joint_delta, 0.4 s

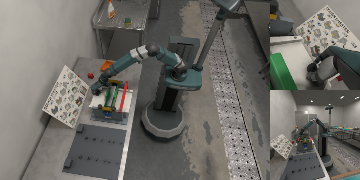R joints 70 43 81 18 -1, 312 -640 121, -1 -1 -100, 37 -93 0, 14, tips 15 27 125, 15 68 126, 6 44 74. Torso joints 645. Base. Camera 1099 -242 1305, -59 -7 -80, -14 99 2

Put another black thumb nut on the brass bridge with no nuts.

R501479502521506486t501516496i502485495m500500496 B500500500
